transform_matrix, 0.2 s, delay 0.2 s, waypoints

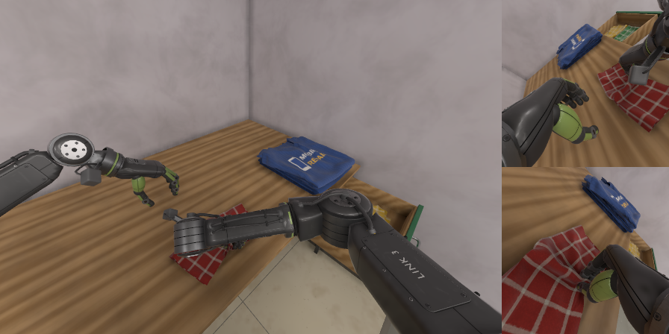R 447 76 797, 7 -1 -100, 83 -55 6, 0, tips 14 35 124, 21 47 125, 5 48 125, -13 47 122, -28 49 109. L 501 255 931, -1 -14 -99, -60 79 -11, 50, tips 15 -14 124, 21 -79 125, 4 -80 126, -13 -80 122, -28 -82 109. Base. Head 0 36. Camera 117 11 1318, 80 0 -59, 0 -100 1
right matrix: 0.551 0.832 0.068 0.447 0.834 -0.552 -0.014 0.076 0.025 0.064 -0.998 0.797; gripper: 0.000; thumb: 0.014 0.035 0.124; index: 0.021 0.047 0.125; middle: 0.005 0.048 0.125; ring: -0.013 0.047 0.122; little: -0.028 0.049 0.109
left matrix: -0.799 -0.601 -0.009 0.501 -0.594 0.792 -0.140 0.255 0.091 -0.106 -0.990 0.931; gripper: 0.050; thumb: 0.015 -0.014 0.124; index: 0.021 -0.079 0.125; middle: 0.004 -0.080 0.126; ring: -0.013 -0.080 0.122; little: -0.028 -0.082 0.109
base: 0.000 0.000 0.000
head: 0.000 0.628

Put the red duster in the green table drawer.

right matrix: 0.479 0.867 0.139 0.447 0.876 -0.483 -0.012 0.075 0.057 0.127 -0.990 0.798; gripper: 0.001; thumb: 0.020 0.074 0.103; index: 0.018 0.025 0.112; middle: 0.005 0.038 0.119
left matrix: -0.804 -0.594 -0.010 0.508 -0.589 0.800 -0.115 0.225 0.077 -0.086 -0.993 0.905; little: -0.028 -0.081 0.109
head: 0.000 0.630
